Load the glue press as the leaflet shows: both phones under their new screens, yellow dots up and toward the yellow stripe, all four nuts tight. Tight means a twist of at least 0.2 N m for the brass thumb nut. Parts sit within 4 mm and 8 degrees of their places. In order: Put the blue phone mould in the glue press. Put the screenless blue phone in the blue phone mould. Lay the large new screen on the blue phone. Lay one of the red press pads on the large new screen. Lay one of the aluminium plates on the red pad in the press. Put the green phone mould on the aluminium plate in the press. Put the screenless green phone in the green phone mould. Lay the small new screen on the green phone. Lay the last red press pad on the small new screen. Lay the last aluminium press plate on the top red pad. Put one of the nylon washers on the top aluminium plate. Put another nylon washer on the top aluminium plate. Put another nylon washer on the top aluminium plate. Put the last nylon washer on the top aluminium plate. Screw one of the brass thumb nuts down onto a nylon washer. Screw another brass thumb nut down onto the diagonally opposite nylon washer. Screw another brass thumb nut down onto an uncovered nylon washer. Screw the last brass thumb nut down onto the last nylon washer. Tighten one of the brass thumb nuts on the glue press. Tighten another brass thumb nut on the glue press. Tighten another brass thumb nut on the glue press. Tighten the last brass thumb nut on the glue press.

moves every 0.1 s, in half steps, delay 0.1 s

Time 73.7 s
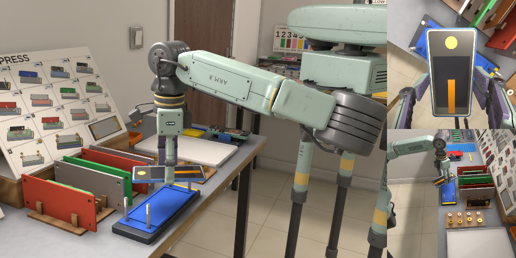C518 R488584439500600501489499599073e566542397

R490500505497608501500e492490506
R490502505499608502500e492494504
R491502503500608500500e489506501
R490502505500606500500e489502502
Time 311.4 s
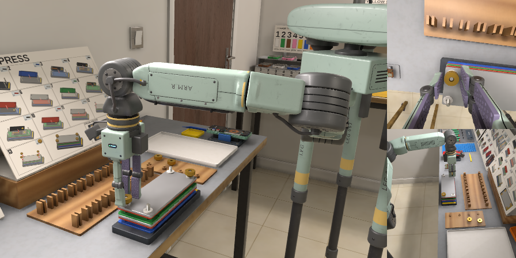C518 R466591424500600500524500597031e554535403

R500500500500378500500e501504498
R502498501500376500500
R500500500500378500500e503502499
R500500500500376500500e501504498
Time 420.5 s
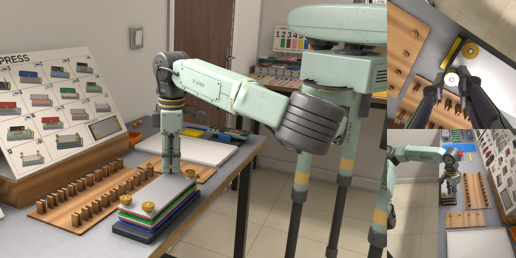C518 R488592466500600500507500400024e550544402

hold
R498500499500514500500
R498500499500524500500
R500500500500520500500
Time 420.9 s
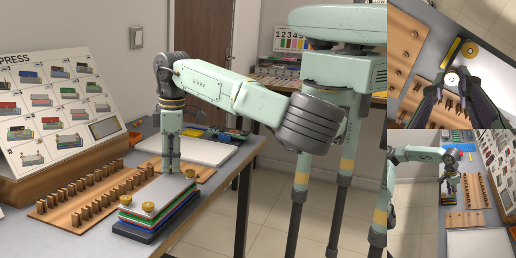C518 R488592466500600500505500400024e550544402

R500500500
hold
hold
R500500500500514500500
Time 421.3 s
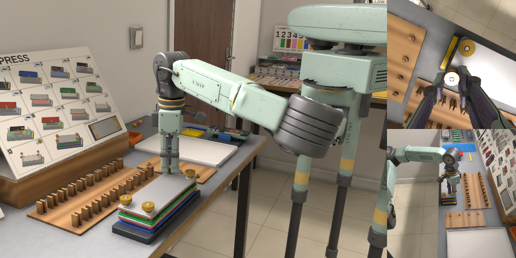C518 R488592466500600500495500400024e550545401

R500500500500524500500
R500500500500518500500
R500500500500508500500
hold
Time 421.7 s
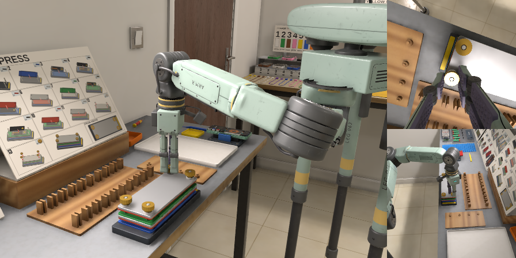C518 R488592466500600500485500401024e550546401

hold
R500500500500514500514
R500500500500516500507
R500500500500472500500
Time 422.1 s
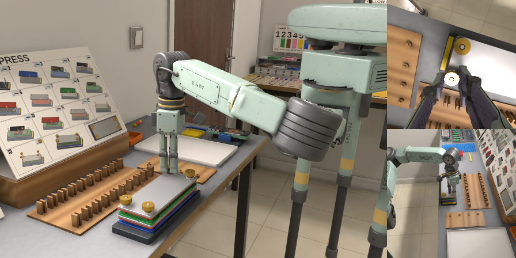C518 R488592466500600500481500402025e550546401

R500500500500418500500
R500500500500392500500
R500500500500392500500e514454509
R500500500500430500500
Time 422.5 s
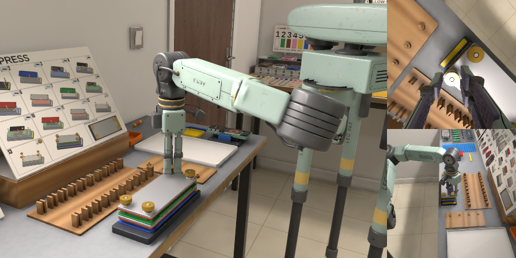C518 R488592466500600500536500407031e551542402

R500500500500474500500
hold
R498500499500500500500
R500500500500502500481
R500500500500514500500
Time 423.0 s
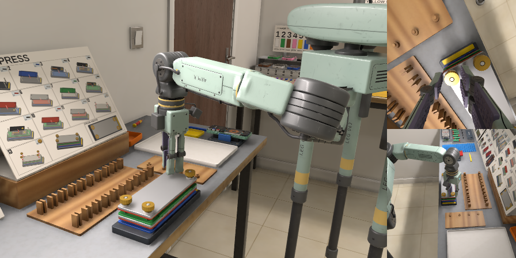C518 R488592466500600500554500416031e552538403

R500500500500526500500
R500500500500532500500
R500500500500532500500
R500500500500534500500
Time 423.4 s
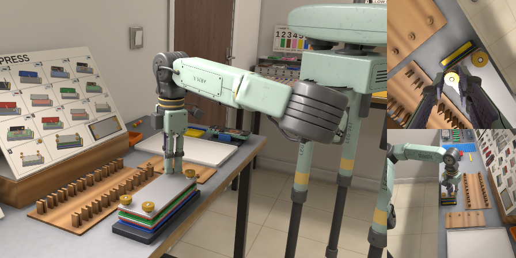C518 R488592466500600500544500410025e552539402

R500500500500532500500
R500500500500524500500
R500500500500516500500
R500500500500512500500
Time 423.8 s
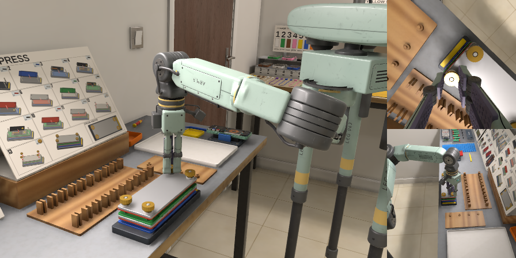C518 R488592466500600500522500402024e551542402

R500500500500512500500
R500500500500500500500
hold
hold
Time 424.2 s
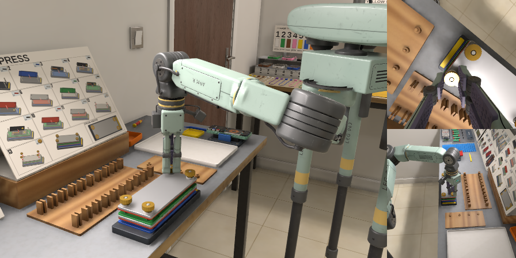C518 R488592466500600500517500401024e551542402

hold
hold
R500500500500512500500
R500500500500526500500
R500500500500534500500
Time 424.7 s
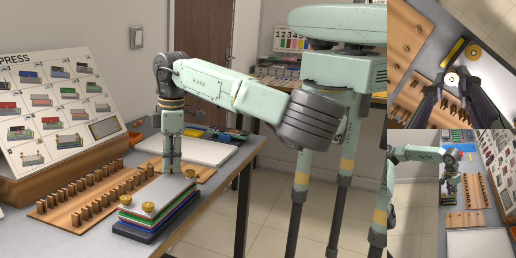C518 R488592466500600500517500401024e551543402

R500500500500534500500
R498500499500532500500
R498500499500528500500
R500500500499524502500
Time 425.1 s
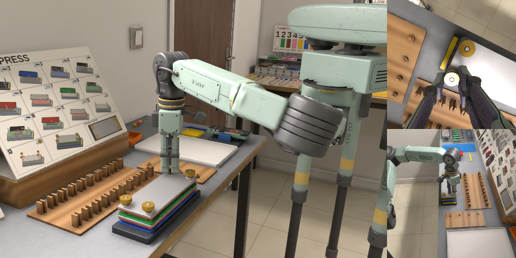C518 R488592466500600500495500400024e550545402

R500500500499520502500
hold
hold
hold
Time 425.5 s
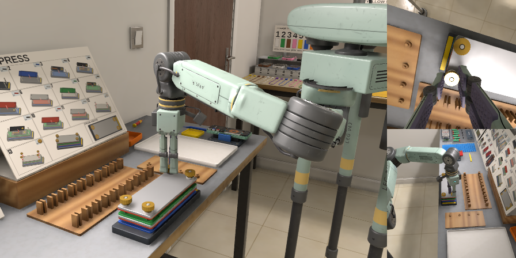C518 R488592466500600500481500402024e550546401

R500500500500502500515
R500500500500502500511
hold
hold
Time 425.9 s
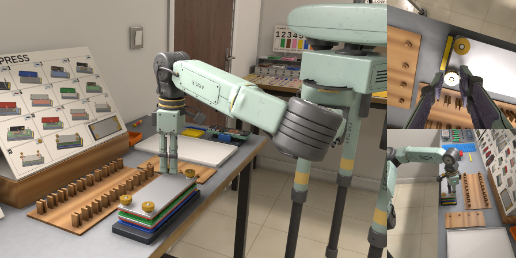C518 R488592466500600500480500402032e550546401

hold
hold
R500492500500474500500
R500476500500428500500
R506472496500416500500
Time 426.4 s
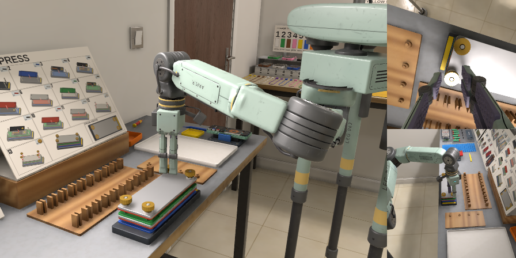C518 R488591466500600500486500401035e550545401

R518480491500450500500
R536492481501476498500
R554500472500480500500
R554510472500470500500
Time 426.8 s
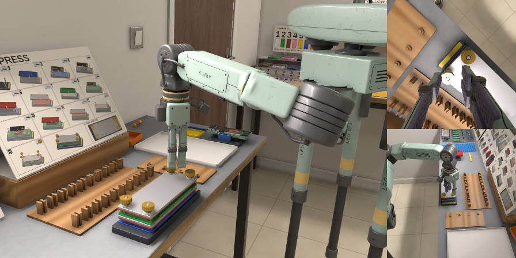C518 R492587464500600500527500404035e555540401

R541518480500456500500
R520522490501452498500e531486496
R508518496501458498500
R502512501500470500500
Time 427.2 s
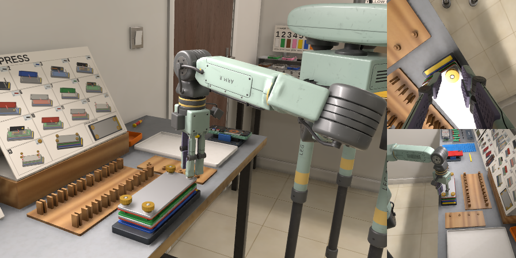C518 R500590459500600500553500415035e566539398

R500506500500486500500
hold
hold
hold
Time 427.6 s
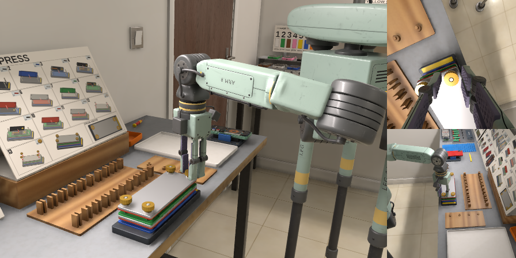C518 R500592459500600500564500423035e567537398

R500498500500518500477
R500498500500536500500
R500500500500544500500
R500502500500546500500
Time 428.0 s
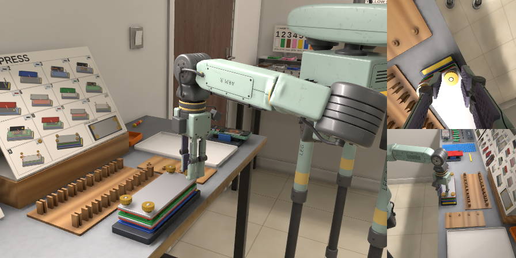C518 R500592459500600500554500416032e566539398

R500500500500544500500
R500500500500542500500
R500500500500540500500
R501500498500536500500
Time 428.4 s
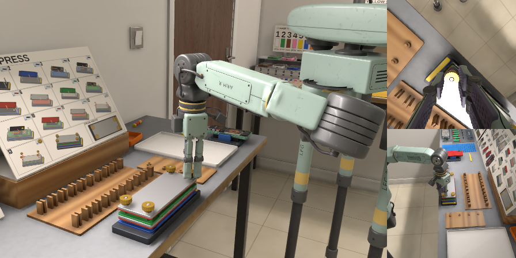C518 R500592459500600500528500404024e564543397

R501500498500536500500
R501500498500536500500
R501500498500530500500
R501500498498526499500
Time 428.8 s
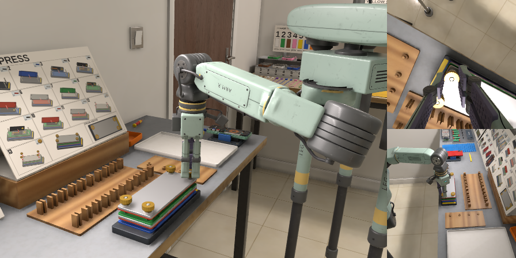C518 R500592459500600501500501400024e563547396

R500500500498524499500
R500500500500520500500
hold
hold
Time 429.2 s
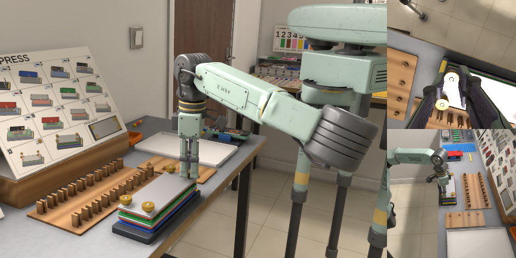C518 R500592459500600500484500401024e563548396

hold
R500500500500512500500
R500500500500522500500
R500500500500520500500
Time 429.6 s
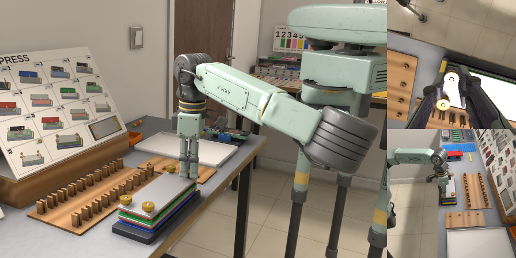C518 R500592459500600500479500402024e562549396

hold
hold
R500500500500502500515
R500500500500502500511
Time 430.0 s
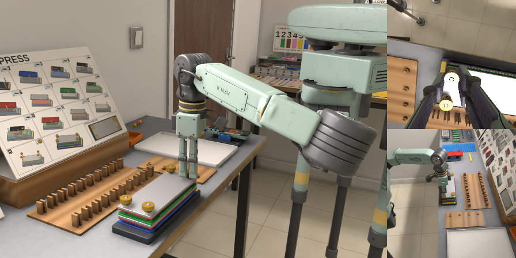C518 R500592459500600500472500404024e562550396

hold
hold
R500498500500492500500
R500486500500452500500
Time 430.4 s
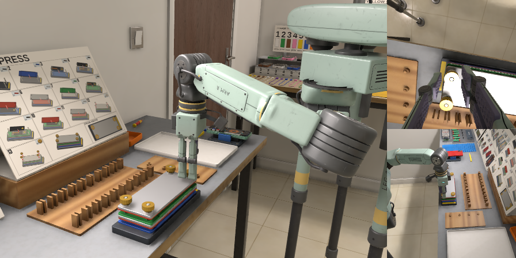C518 R500592459500600500471500404035e562550396

R497472497500414500500e516446508
R486474485500424500500
R471484467500454500500
R447496444500468500500
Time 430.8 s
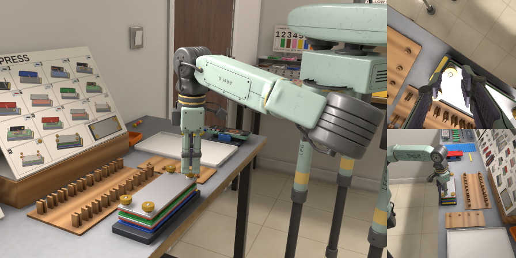C518 R499587458500600500515500401035e564542397

R428498425500466500500
R417500415500462500500
R416500412500462500500
R414502410497460501500
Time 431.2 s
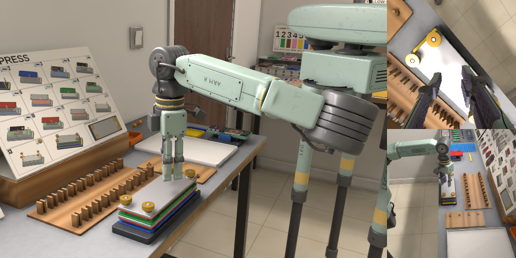C518 R486587444501600501539501408035e562542398

R419504416497458501500
R434512433497450501500
R453520452497440501500
R477522475497442501500
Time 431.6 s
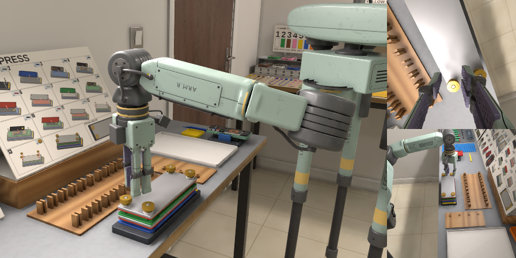C518 R471587428501600501562500422035e554542401

R491520490499448502500
R498512499499470502500
hold
hold
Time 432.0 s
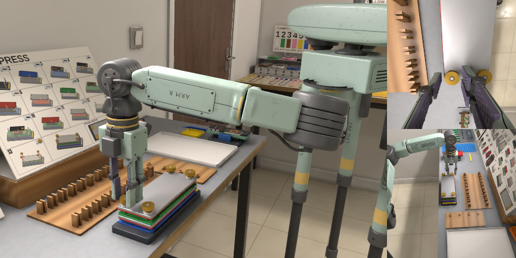C518 R466592424501600501588500453035e553542401

hold
R499500502499518502478
R499500502499536502500
R499500502500544500500
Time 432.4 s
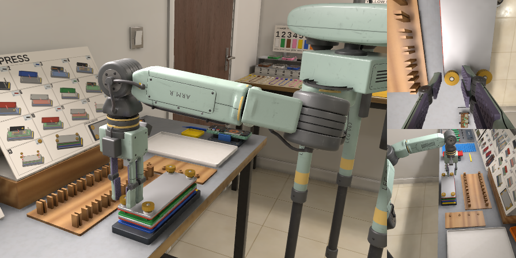C518 R466592424500600500588500452035e553542401

R500500500500544500500
R497500501500544500500
R499500502500544500500
R499500502500540500500
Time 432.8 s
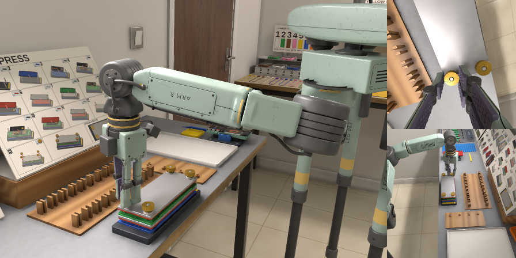C518 R466592424500600500566500425024e553544400

R497500501500538500500
R497500501500536500500
R497500501500534500500
R499500502500530500500
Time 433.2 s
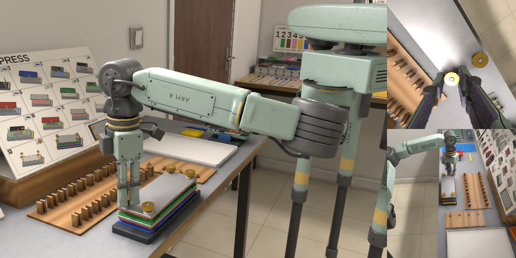C518 R466592424500600500543500410024e552545400

R499500502500528500500
R499500502501524503500
R497500501502520501500
R497500501500512500500
